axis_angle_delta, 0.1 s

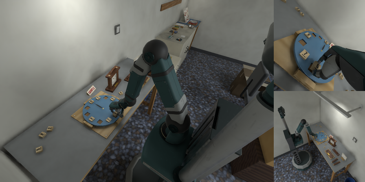R 461 -9 69, 1 -8 -100, 100 5 0, 14, tips 15 26 124, 15 67 125, 7 44 63. Base. Camera 70 435 847, 34 -65 -68, -84 -54 9

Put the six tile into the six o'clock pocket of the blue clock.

position: 0.0 0.0 -0.5; gripper: 0.0; thumb: 0.1 0.8 -0.1; index: 0.1 -0.8 -0.2; middle: 0.0 0.0 0.0
base: 0.0 0.0 0.0
